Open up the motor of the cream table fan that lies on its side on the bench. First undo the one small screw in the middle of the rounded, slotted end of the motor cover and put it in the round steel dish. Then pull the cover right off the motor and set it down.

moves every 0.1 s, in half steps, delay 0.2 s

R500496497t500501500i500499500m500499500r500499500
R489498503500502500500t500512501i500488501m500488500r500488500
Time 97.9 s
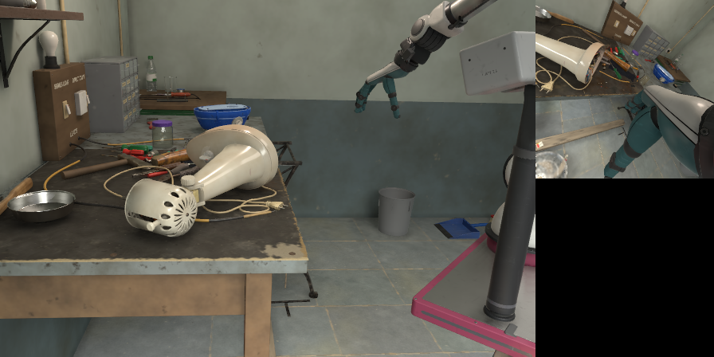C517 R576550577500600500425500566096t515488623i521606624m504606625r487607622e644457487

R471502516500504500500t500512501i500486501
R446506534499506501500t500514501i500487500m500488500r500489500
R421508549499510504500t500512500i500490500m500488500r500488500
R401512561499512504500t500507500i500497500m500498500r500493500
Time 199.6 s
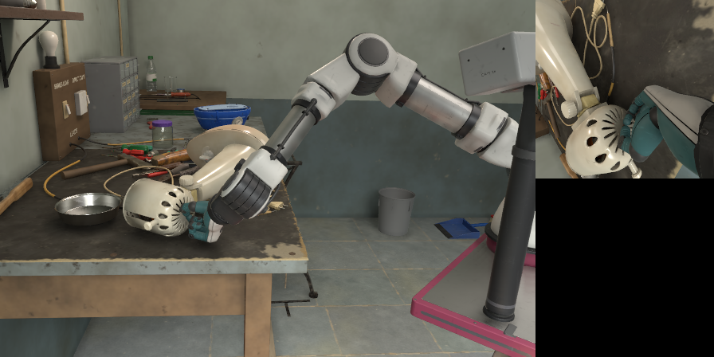C517 R455598496411515542538574555000t517539606i519556607m507544567r490541560e549514501

R503496500556490440500t500505498i500495498m500500499r500501499
R503498500555496450500m500501498r500501498
R503498500553498462500t500506497m500501498r500501497
R503498500549500469500t500507497i501494497m500501498
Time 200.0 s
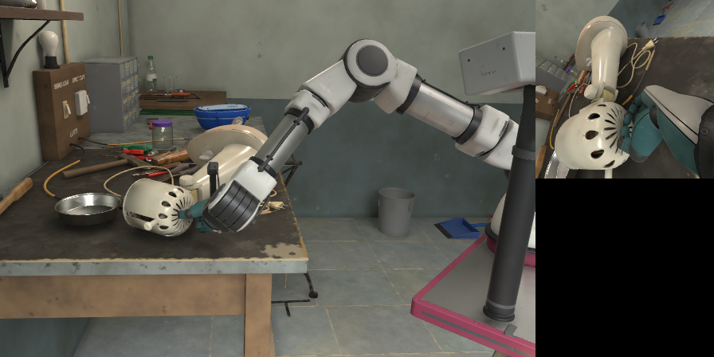C517 R456598496416535542552530580000t518538606i519556608m507544567r490542560e547517493

R503498500532500481500t501507496m500500498r500501498
R503498500514500494500m500500498
hold
hold
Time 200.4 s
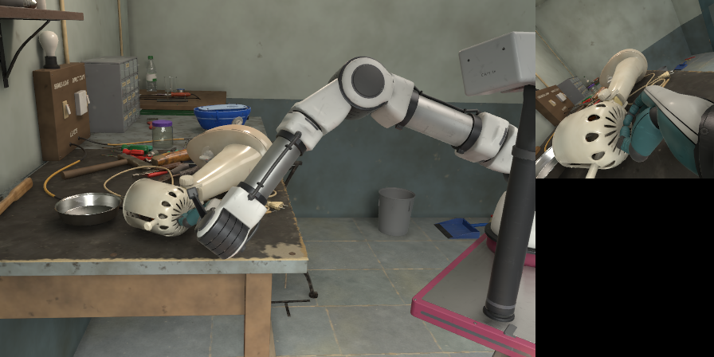C517 R456598496424538553554490584000t518538607i519556608m507545564r490543557e544524484

Rt500504498i501497498
Rt500501500i500499500
Rt500498500i500502500
Rt500496500i499504500
Rt500494500i499506500m500500502r500499502
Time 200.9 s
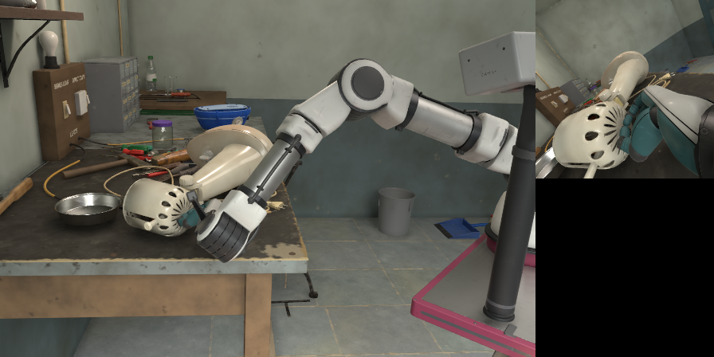C517 R456598496424537554554489583000t518538607i519556608m507545563r490543556e544525483

Rt500496500m500499506r500498505
Rm500500506r500497506
Rm500500506r500498506
R501496499492500506500t499491500i499509500m500500505r500499504
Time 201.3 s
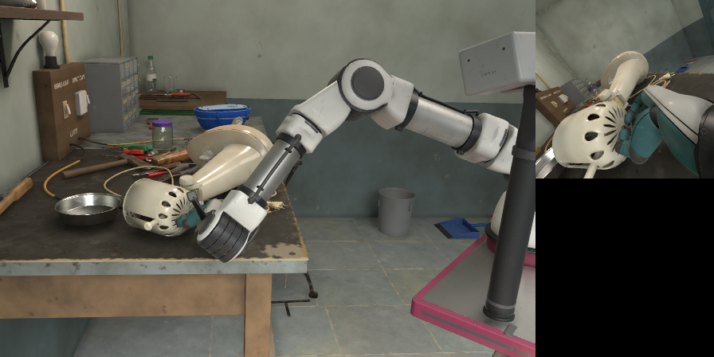C517 R456598497424537554554489583005t518533607i518561608m507544567r490541560e544525483

R506498497472500518500m500500502r500500503e508480535
R507496496454500531500m500500502
R506496497442502544500m500500502
R501496496437506556500t500499500
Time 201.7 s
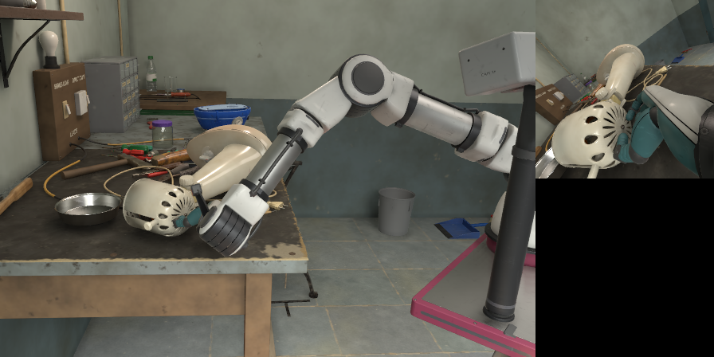C517 R457599496421537549554505584017t517525607i517569608m507544572r490540565e544523486

R500496500434514570500
R500496497433520574500
R500496497427524572500e519486562
R500496497420526567500e522488573
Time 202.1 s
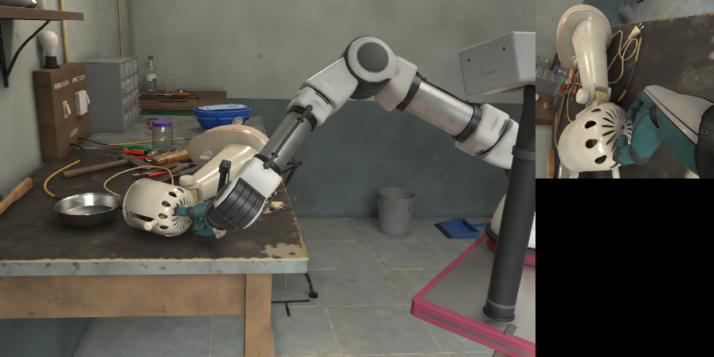C517 R456598495411520541544562565019t517524607i517570608m507544574r490540566e548515498

R500494500420520559500e529488580
R500494500421514552500
R501494501422508548500
R501494499429506540500
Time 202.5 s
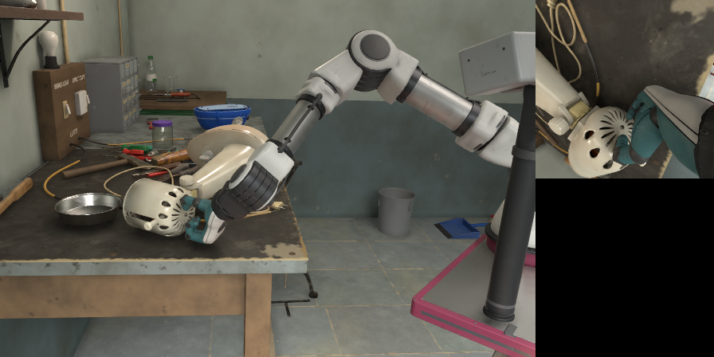C517 R456597495413505550512599511019t517524607i517570608m507544574r490540566e553512511

R503494500437508534500
R500494500450508527500
R500496500474504514500
hold
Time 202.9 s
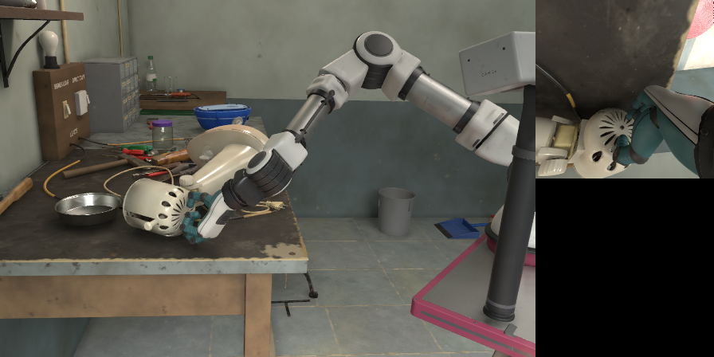C517 R456596495416507553485591463019t517524607i517570608m507544574r490540566e559513529

hold
hold
hold
R501498501t500505500i500495500
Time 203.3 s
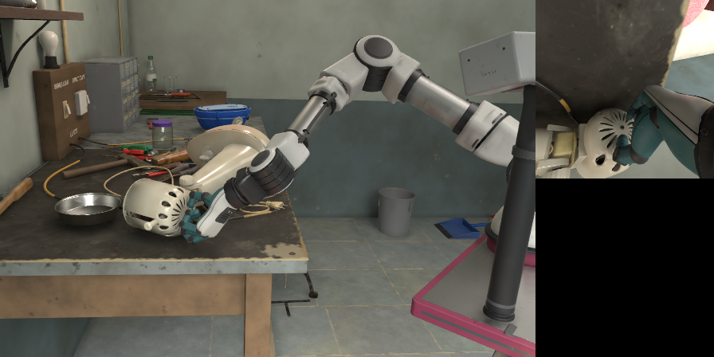C517 R456596495416508553481588456019t517524607i517570608m507544574r490540566e561515533

hold
R499498501i501495500
R499498501i501495500
R499498501t500501500
R499498501t500502500i500494500
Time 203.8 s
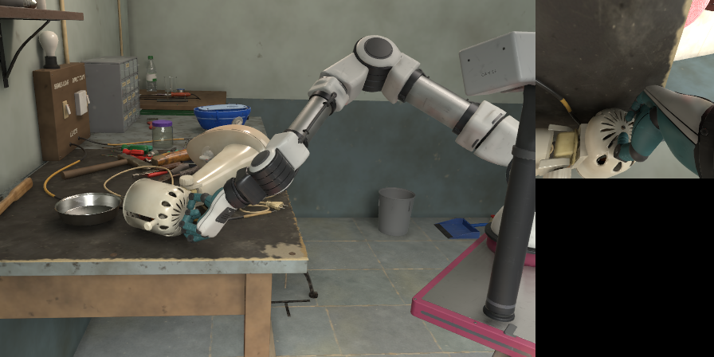C517 R456596496416508553481588456012t517528607i517566608m507544574r490540566e561515534

Rt500503500i500494500
Rt501504500i501494500
Rt501504500i501494500
Rt501504500i501494500
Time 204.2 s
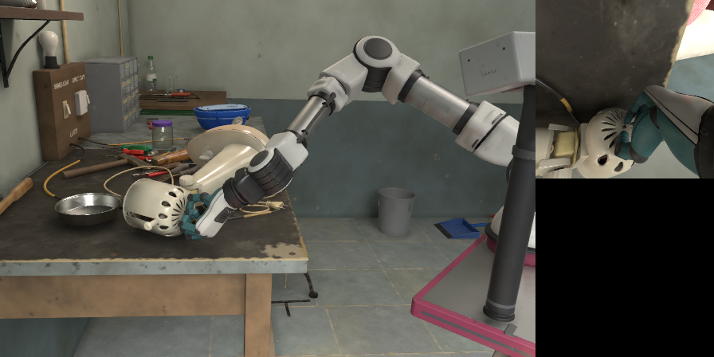C517 R455596496416508553481588456007t517530607i518559608m507544574r490540566e561515534

R501496499i500500499
Rt500503500
Rt500503500
Rt500504500
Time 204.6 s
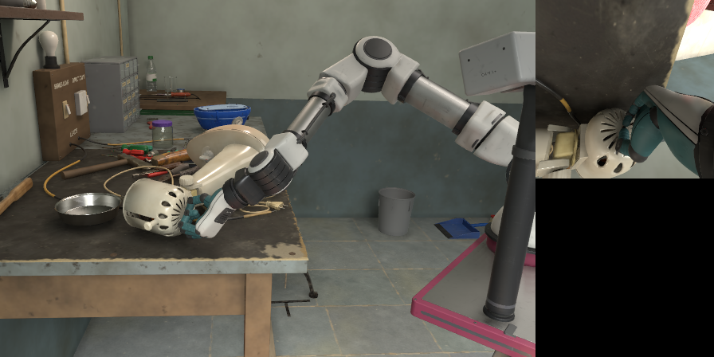C517 R455597496416508553481588456000t518535607i519555609m507544574r490540566e560515534

Rt500504499
Rt500504499
Rt500501499i500498499
Rt500502498i501496498m500499498r500500498
Rm500500497r500500497
R501498499503500500500i501496498m500500497
R501498499520496491500m500500497r500500497e492494479
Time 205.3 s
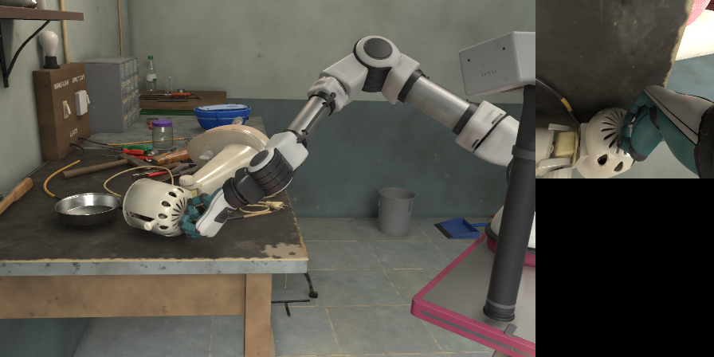C517 R455596496416508553481588456000t518539606i519556608m507544573r490540565e561515534

R501498499539492482500t500503499m500500497
R503498497553490473500m500500497r500501498
R501498499558492467500
R501500499564494461500
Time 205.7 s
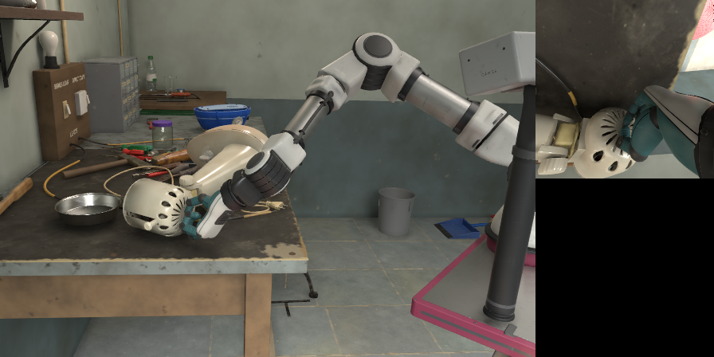C517 R455597496414506551490596473000t518539606i519556608m507544569r490540561e559514529

R503500500569494458500
R503500500571488454500e470516427
R503498500572484447500e471520437
R504498501569480441500
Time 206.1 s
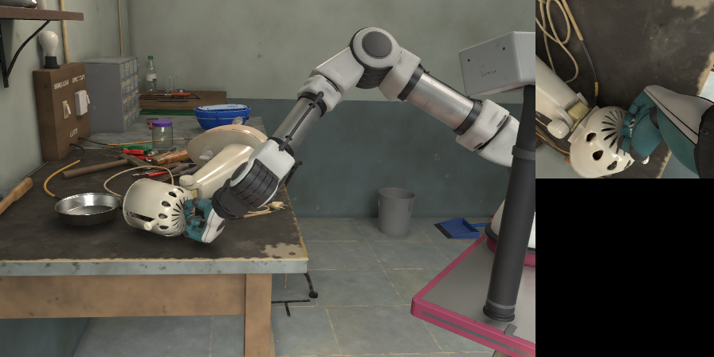C517 R455597496412506547521594527000t518539606i519556608m507544568r490541560e552512508

R504498501566476439500
R504498501562478434500
R504496501556482435500
R503496500555490442500
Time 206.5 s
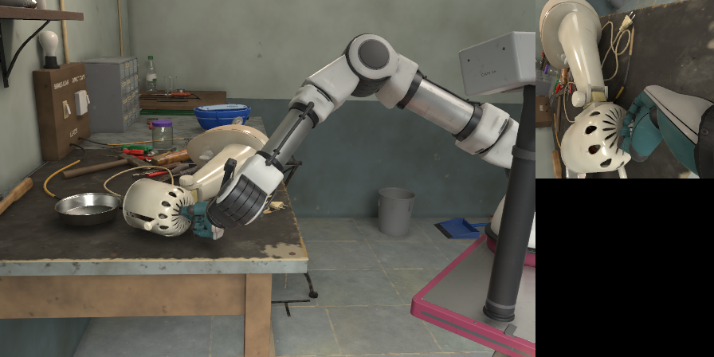C517 R456598496412524540547554570000t518539606i519556608m507544568r490541560e549515497

R503498500555496453500
R503498500553500464500t501504498i500496498m500500499r500501499
R503498500546500472500t501505497m500500498r500501498
R501496499528500485500t501506497i501495497m500500497r500501497
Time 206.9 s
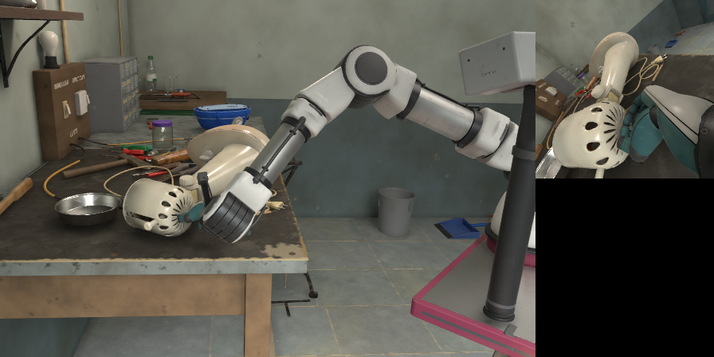C517 R456598496420538547554509584000t518538607i519555607m507544568r490541560e546519489

hold
R503496500503500500500t500505497m500501498r500501498
Rt500503498i500497498
Rt500502499i500498499m500501500r500500501
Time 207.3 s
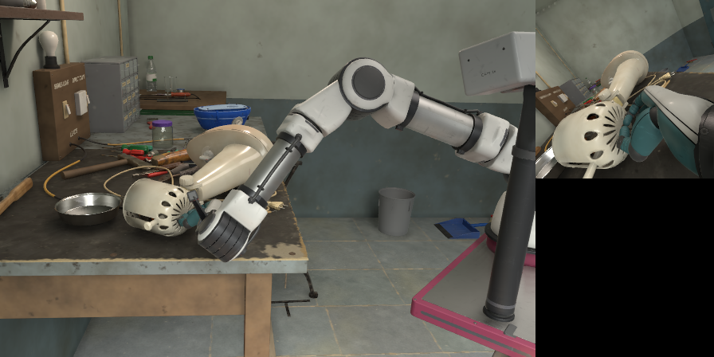C517 R457598497424537553554490584000t518538607i519555608m507544565r490542557e544524483

Rm500500501r500499501
Rt500501500i500499500
Rt500499500i500501500m500499500r500500499
Rt500497500i500503500m500500499
Rt500494501i500506500
Rt500495500m500500502r500499502
Rm500499506r500499505
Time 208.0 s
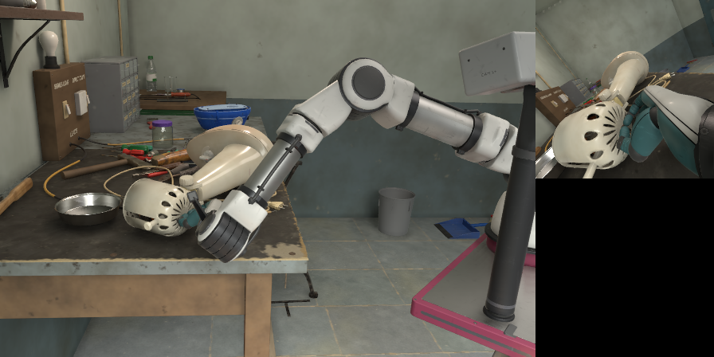C517 R457598496424537554554489584000t518536607i519557608m507544564r490543557e544524482

Rm500500506r500499505
R503498500496500502500i499501500m499500506r500499506
R504498498478500515500m499500504
R504496498457500528500m500499503r500499503e513470548
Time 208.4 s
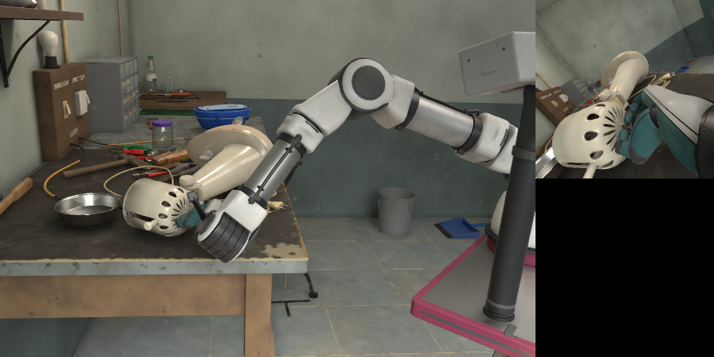C517 R457598497424537554554489584006t518532607i519561608m507544569r490541561e544524482

R504494498445502541500m500500502
R504498498441504551500r500500501
R501498496437510564500
R500498497431518573500
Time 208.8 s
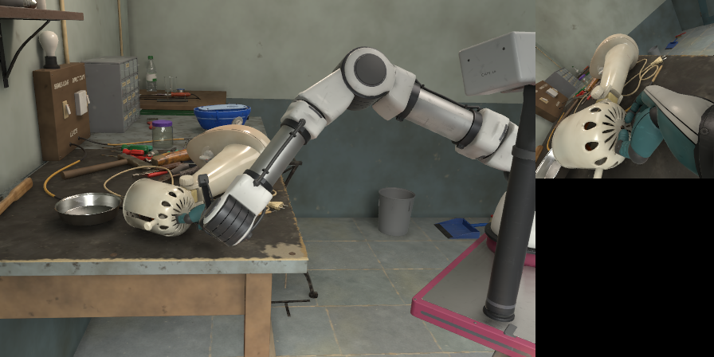C517 R457598496418535545553520582006t518532607i518562608m506543573r490540565e546519490

R500496497429524573500i500499500
R499494499422528572500e520486566
R500494497420522562500e525486578
R501494499418516555500e532486588
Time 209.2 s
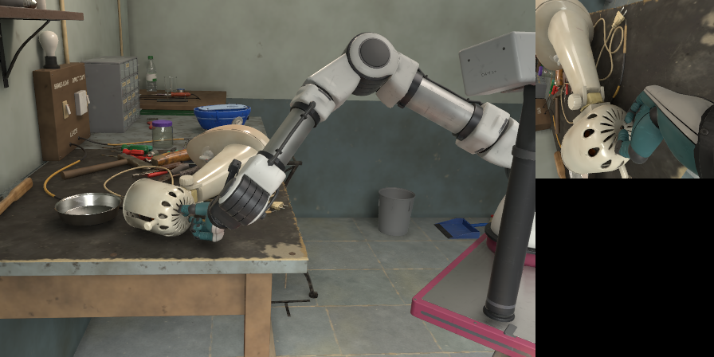C517 R456598495411513543536578552006t518532607i518562608m506544574r490540566e550513501

R503494500421510549500e535492591
R501494501426506543500e535504594
R499496501436506536500
R499496501444508530500
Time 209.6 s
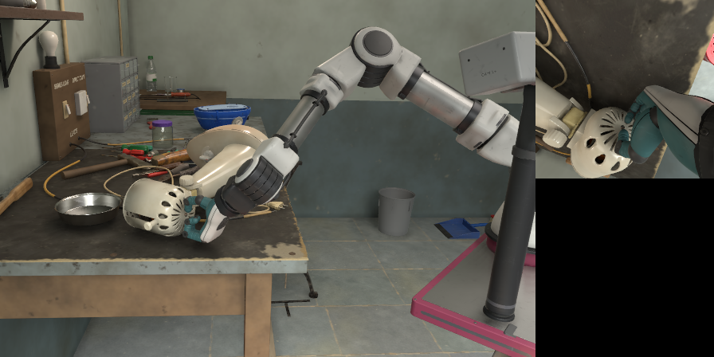C517 R456597495414505551502600494006t518532607i518562608m506544574r490540566e556511518

R499496501467506518500
R499496501t500505500i501495500
R497496500
Ri501495500
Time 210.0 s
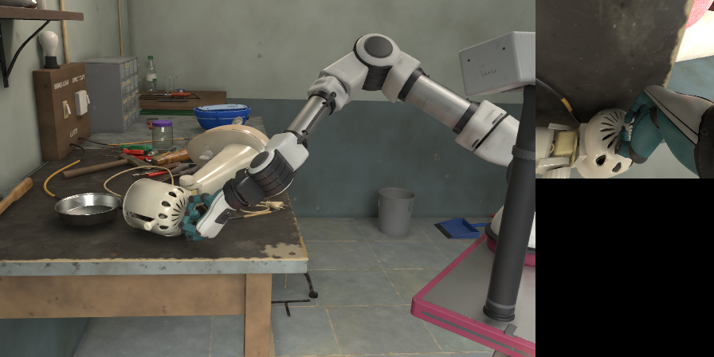C517 R456596496416508554481588457006t518532607i518562608m506544574r490540566e560515533

Ri500495500
Ri500495500
R501496499500500500500t500501499i500500499
Rt499503499
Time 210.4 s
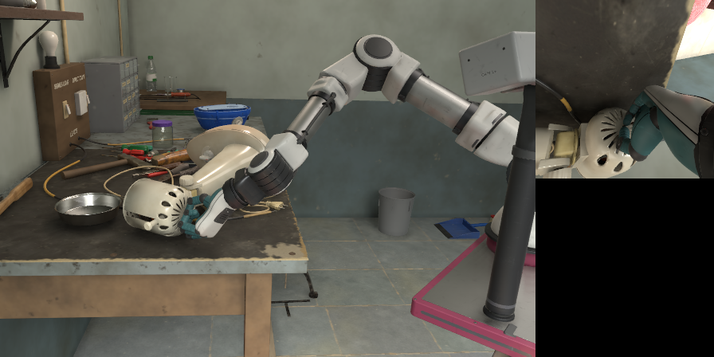C517 R455597496416508553481588457000t518537607i518555609m506544574r490540566e560515533

Rt500504500
Rt500504500
Rt500500499i500498499
Rt500502498i500495498m500500498r500500498
Ri501495498m500500497r500500497
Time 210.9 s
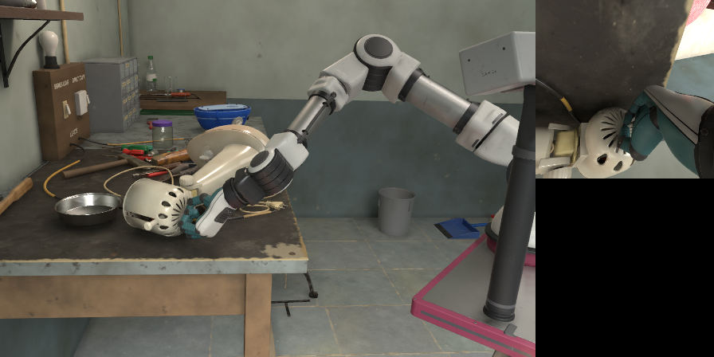C517 R455596496416508553481588457000t518539607i519557608m506544574r490540566e560515533

R501498499503498500500m500500497r500500497
R503498500520494491500m500500497r500500497
R503498500538492480500m500500497
R501498499550492473500m500500497r500501498
R501500499558492467500
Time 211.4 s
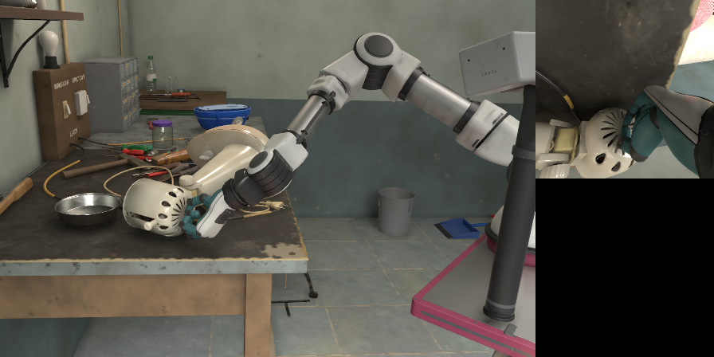C517 R455596496415506552486592465000t517539606i519556608m506544570r490540562e560514531

R501500499565494463500
R501498499569494458500e467510422
R503498500571490454500
R504498501572484447500
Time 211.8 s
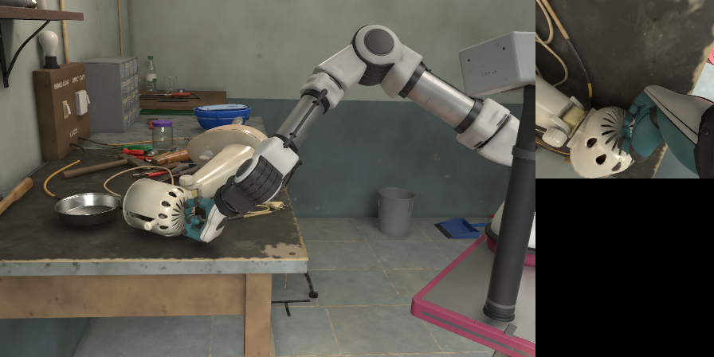C517 R455597496413505549510599507000t517538606i519555608m506544568r490541560e555510515

R504498501569478441500
R504498501566476436500
R504496501563478433500
R503496500556482435500
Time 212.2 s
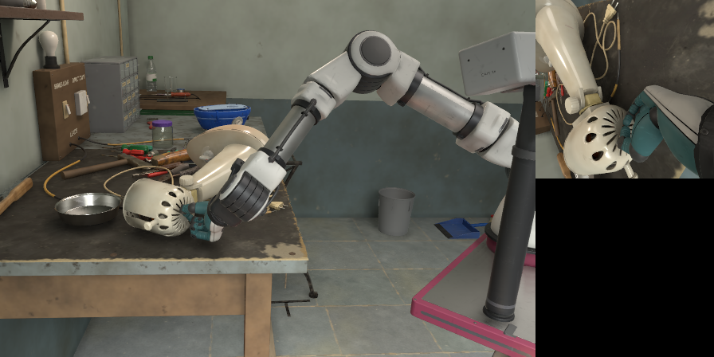C517 R456598496411519541542566562000t517538606i519555608m506544568r490541560e550513498

R503496500555490442500
R503498500557496452500t501504497m500500499r500500499
R501498499554500463500e476548453
R501498499544500473500t501506497i500496498m500500498r500501498
